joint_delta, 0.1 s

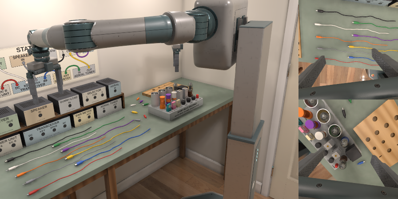R joints 62 71 -74 128 77 -87 26, 440 -371 1081, 0 0 -100, 50 -86 0, 128. L joints 92 58 -99 79 -87 83 -160, 653 501 1143, 0 0 -100, 0 -100 0, 128. Torso joints 922. Base. Camera -340 1255 1577, 49 -79 -37, -86 -51 -3

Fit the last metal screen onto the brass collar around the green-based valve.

done
